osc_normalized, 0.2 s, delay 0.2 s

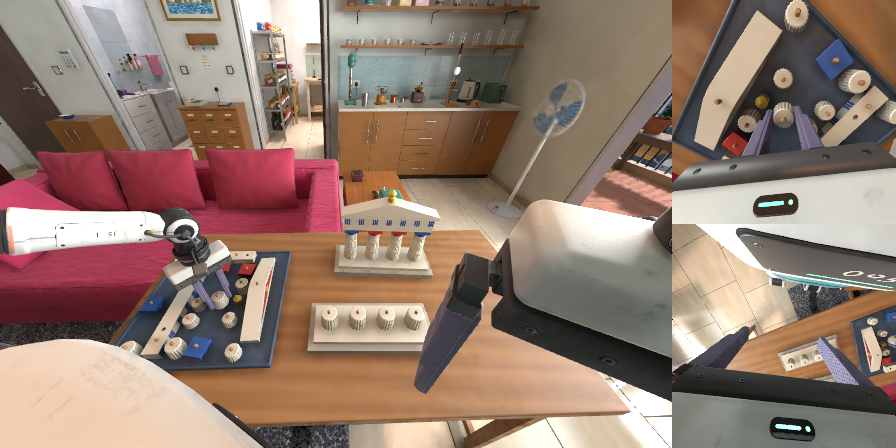R 248 -60 374, 0 0 -100, 1 100 0, 128. L 311 503 48, 0 0 -100, -97 25 0, 37. Base. Camera 146 42 592, 69 38 -61, 48 -88 0

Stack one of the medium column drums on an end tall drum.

[0.000, 0.000, 0.000, 0.000, 0.000, 0.000, -1.00, 0.050, -0.128, 0.165, 0.000, 0.000, 0.000, 0.63, 0.000, 0.000, 0.000]
